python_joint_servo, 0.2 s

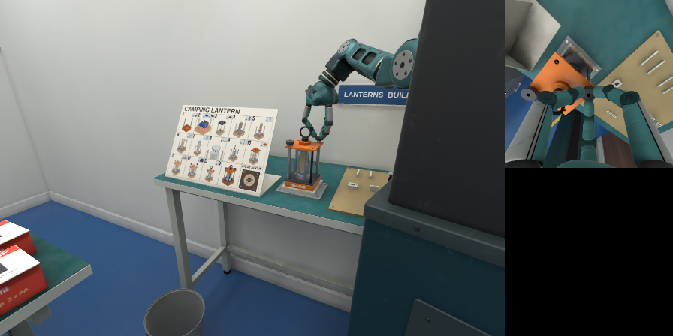R joints -55 32 74 36 -87 119, 314 445 184, 0 0 -100, 50 -87 0, 17, tips 0 -16 153, 15 8 152, -15 9 152. Torso joints 825. Base. Camera -408 41 370, 66 66 -35, 70 -72 -2
arm.servo_j([-0.960, 0.552, 1.288, 0.621, -1.515, 2.077])
arm.gripper.move(0.017)
arm.move_thumb(0.000, -0.016, 0.153)
arm.move_index(0.015, 0.008, 0.152)
arm.move_middle(-0.015, 0.009, 0.152)
torso.move(0.825)
base.move(0.000, 0.000, 0.000)

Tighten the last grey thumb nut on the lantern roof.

arm.servo_j([-1.006, 0.471, 1.406, 0.402, -1.306, 2.523])
arm.move_thumb(0.000, -0.017, 0.153)
arm.move_index(0.014, 0.008, 0.152)
arm.move_middle(-0.015, 0.009, 0.153)
